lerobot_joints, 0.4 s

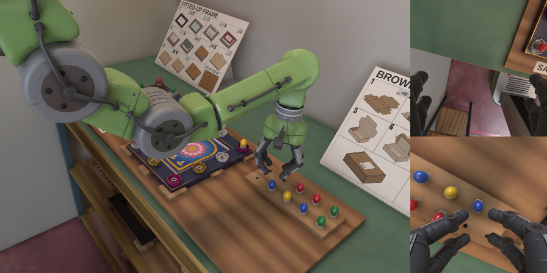R joints 14 12 26 66 132 132 2, 540 -307 79, 0 1 -100, -43 90 1, 24, tips 19 -20 146, 18 20 146, -18 20 147, -18 -20 147. L joints 46 -30 79 63 60 -148 114, 337 458 168, 0 0 -100, 17 -99 0, 126, tips 18 74 147, 18 -74 147, -18 -74 147, -18 74 147. Torso joints 798. Base. Camera -29 -627 584, 59 59 -56, 73 -68 5
{"right_j1.pos": 13.6, "right_j2.pos": 12.0, "right_j3.pos": 26.2, "right_j4.pos": 66.2, "right_j5.pos": 132.0, "right_j6.pos": 131.9, "right_j7.pos": 2.4, "right_grip.pos": 19, "right_thumb_x.pos": 18.7, "right_thumb_y.pos": -19.8, "right_thumb_z.pos": 146.3, "right_index_x.pos": 18.4, "right_index_y.pos": 19.9, "right_index_z.pos": 146.2, "right_middle_x.pos": -18.4, "right_middle_y.pos": 19.6, "right_middle_z.pos": 146.5, "right_ring_x.pos": -18.4, "right_ring_y.pos": -19.8, "right_ring_z.pos": 146.7, "left_j1.pos": 45.8, "left_j2.pos": -29.6, "left_j3.pos": 79.1, "left_j4.pos": 63.1, "left_j5.pos": 60.1, "left_j6.pos": -147.7, "left_j7.pos": 113.9, "left_grip.pos": 100, "left_thumb_x.pos": 18.4, "left_thumb_y.pos": 74.0, "left_thumb_z.pos": 146.6, "left_index_x.pos": 18.4, "left_index_y.pos": -74.1, "left_index_z.pos": 146.5, "left_middle_x.pos": -18.4, "left_middle_y.pos": -74.1, "left_middle_z.pos": 146.5, "left_ring_x.pos": -18.4, "left_ring_y.pos": 74.1, "left_ring_z.pos": 146.5, "t1.pos": 798.2, "forward.pos": 0.0, "left.pos": 0.0, "turn_left.pos": 0.0}

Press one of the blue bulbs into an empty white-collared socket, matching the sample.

{"right_j1.pos": 13.7, "right_j2.pos": 12.2, "right_j3.pos": 25.7, "right_j4.pos": 66.2, "right_j5.pos": 132.5, "right_j6.pos": 130.9, "right_j7.pos": 3.1, "right_grip.pos": 19, "right_thumb_x.pos": 18.7, "right_thumb_y.pos": -19.6, "right_thumb_z.pos": 146.6, "right_index_x.pos": 18.4, "right_index_y.pos": 19.8, "right_index_z.pos": 146.0, "right_middle_x.pos": -18.4, "right_middle_y.pos": 20.0, "right_middle_z.pos": 146.6, "right_ring_x.pos": -18.4, "right_ring_y.pos": -19.5, "right_ring_z.pos": 146.0, "left_j1.pos": 45.7, "left_j2.pos": -29.6, "left_j3.pos": 79.1, "left_j4.pos": 63.2, "left_j5.pos": 60.1, "left_j6.pos": -147.7, "left_j7.pos": 113.9, "left_grip.pos": 100, "left_thumb_x.pos": 18.4, "left_thumb_y.pos": 74.0, "left_thumb_z.pos": 146.6, "left_index_x.pos": 18.4, "left_index_y.pos": -74.1, "left_index_z.pos": 146.5, "left_middle_x.pos": -18.4, "left_middle_y.pos": -74.1, "left_middle_z.pos": 146.5, "left_ring_x.pos": -18.4, "left_ring_y.pos": 74.1, "left_ring_z.pos": 146.5, "t1.pos": 798.2, "forward.pos": 0.0, "left.pos": 0.0, "turn_left.pos": 0.0}
